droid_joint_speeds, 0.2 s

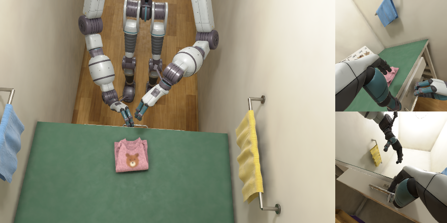R joints 16 15 -36 59 14 50 7, 649 -45 715, 83 47 -30, 27 14 95, 0, tips 22 48 152, 30 72 154, 7 62 152. L joints 25 21 -27 108 34 -62 -3, 652 31 924, 17 -18 -97, -78 58 -24, 100, tips 21 2 153, 30 -118 155, 6 -118 155. Torso joints 569. Base. Camera 1409 0 2385, -46 9 -88, -2 99 11

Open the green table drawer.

[-0.19, 0.06, 0.04, 0.24, 0.00, -0.03, -0.10, 1.00, 0.000, 0.000, 0.000, 0.000, 0.000, 0.000, 0.000, 0.000, 0.000, 0.00, 0.00, 0.00, 0.01, 0.00, 0.00, 0.00, 0.17, 0.000, 0.000, 0.000, 0.000, 0.000, 0.000, 0.000, 0.000, 0.000, 0.000, 0.000, 0.000, 0.00]
